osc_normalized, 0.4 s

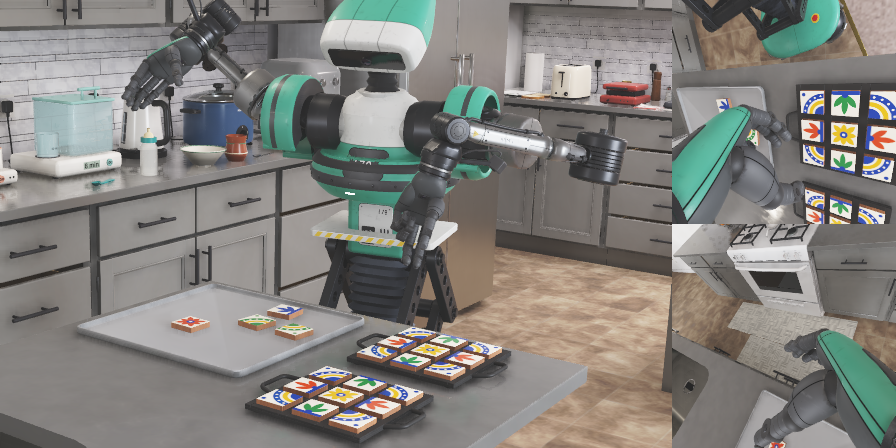R 415 -318 419, 77 23 -59, 4 -95 -31, 96, tips 15 -12 123, 21 106 124, 4 106 125, -13 107 122, -28 104 102. L 459 244 178, 70 7 -71, 59 49 64, 51, tips 15 -13 124, 24 -80 125, 6 -80 126, -10 -41 66, -22 -39 59. Base. Camera 2230 836 632, -90 -38 -21, -39 92 3

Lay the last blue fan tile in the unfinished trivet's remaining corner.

[0.000, 0.000, 0.000, 0.000, 0.000, 0.000, -1.00, 0.000, 0.000, 0.000, 0.000, 0.000, 0.000, 0.000, 0.000, 0.000, 0.000, 0.000, 0.000, 0.000, 0.000, 0.000, 0.008, -0.157, 0.036, 0.126, -0.220, -0.249, -0.07, 0.000, 0.000, 0.000, 0.000, 0.000, 0.000, 0.000, 0.000, 0.000, 0.000, 0.000, 0.000, 0.000, 0.000, 0.000, 0.000, 0.000, 0.000]
